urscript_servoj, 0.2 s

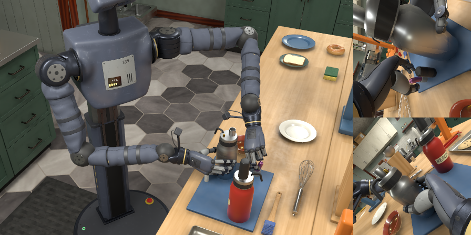R joints 18 -2 -54 88 4 -18 92, 476 251 103, -1 98 -18, 100 1 1, 72, tips 15 8 125, 21 96 127, 4 92 125, -13 92 122, -28 92 108. L joints 88 76 -115 110 54 -24 0, 538 355 71, 31 24 -92, -67 74 -3, 39, tips 15 -20 125, 24 -74 126, 6 -74 126, -10 -40 66, -21 -39 59. Torso joints 808. Base. Camera 1365 -476 1106, -70 41 -59, 50 87 1
servoj([0.3183, -0.0346, -0.9507, 1.5347, 0.0732, -0.3082, 1.6134]) # right
rq_move(65) # right
set_thumb([0.015, 0.008, 0.125]) # right
set_index([0.021, 0.096, 0.127]) # right
set_middle([0.004, 0.092, 0.125]) # right
set_ring([-0.013, 0.092, 0.122]) # right
set_little([-0.028, 0.092, 0.108]) # right
servoj([1.5414, 1.3344, -2.0004, 1.9148, 0.9432, -0.4118, -0.0030]) # left
rq_move(151) # left
set_thumb([0.015, -0.020, 0.125]) # left
set_index([0.024, -0.074, 0.126]) # left
set_middle([0.006, -0.074, 0.126]) # left
set_ring([-0.010, -0.040, 0.066]) # left
set_little([-0.021, -0.039, 0.059]) # left
set_torso([0.808])
set_base([0.000, 0.000, 0.0000])

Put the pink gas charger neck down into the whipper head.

servoj([0.3189, -0.0348, -0.9512, 1.5366, 0.0730, -0.3120, 1.6133]) # right
rq_move(105) # right
set_thumb([0.017, 0.041, 0.120]) # right
set_index([0.021, 0.085, 0.129]) # right
set_middle([0.004, 0.077, 0.123]) # right
set_ring([-0.012, 0.086, 0.122]) # right
set_little([-0.028, 0.093, 0.108]) # right
servoj([1.5770, 1.3310, -2.0628, 1.8466, 1.2266, -0.3139, -0.2184]) # left
rq_move(181) # left
set_thumb([0.015, -0.025, 0.125]) # left
set_index([0.024, -0.068, 0.126]) # left
set_middle([0.006, -0.068, 0.126]) # left
set_little([-0.021, -0.039, 0.060]) # left
set_base([0.000, 0.000, 0.0003])
